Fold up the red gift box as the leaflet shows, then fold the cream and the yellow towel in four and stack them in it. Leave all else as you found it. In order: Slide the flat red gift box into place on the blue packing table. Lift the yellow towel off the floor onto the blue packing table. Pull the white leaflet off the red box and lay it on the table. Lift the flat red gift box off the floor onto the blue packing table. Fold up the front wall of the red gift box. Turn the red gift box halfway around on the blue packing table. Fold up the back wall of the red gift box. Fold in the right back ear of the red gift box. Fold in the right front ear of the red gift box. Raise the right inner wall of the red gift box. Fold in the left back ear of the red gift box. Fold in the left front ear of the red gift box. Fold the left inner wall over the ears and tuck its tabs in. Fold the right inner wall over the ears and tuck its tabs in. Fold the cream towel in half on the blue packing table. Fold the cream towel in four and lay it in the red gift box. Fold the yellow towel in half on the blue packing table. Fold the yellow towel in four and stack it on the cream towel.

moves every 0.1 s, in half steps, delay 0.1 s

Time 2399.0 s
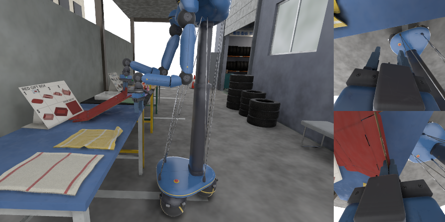C516 R413567628491600496590510541006e494522655 L452585550501600500536500593051e533525556

R524588511
R482404490
R442302473
R411282457
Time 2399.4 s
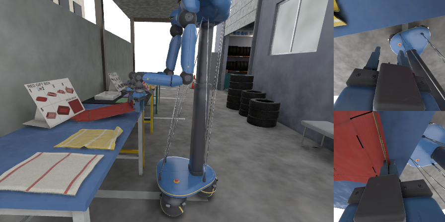C516 R419582631490599496590511542006e501523658 L453585551500600499536501593051e533524556

R427346463
R512516504
R578660538
R581714541
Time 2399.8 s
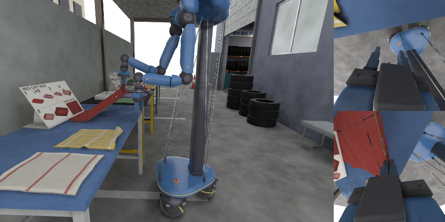C516 R411563627491600497591510541006e495522656 L452585550501600500536500593051e533525556

R556702528
R516554506
R475376487
R435290468
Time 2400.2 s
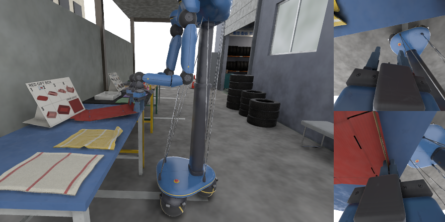C516 R420585631490599496590511542006e500523658 L453584551500600499536501593051e533524556

R406280453
R441378471
R531554516
R583680542
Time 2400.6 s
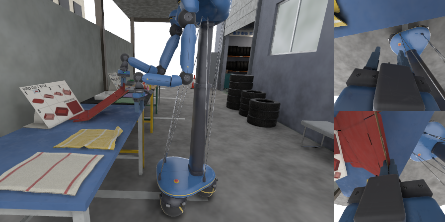C516 R407554625491599496591510541006e489520654 L453585550500600500536500593051e533524556

R577716539
R554700525
R529622512
R507542503
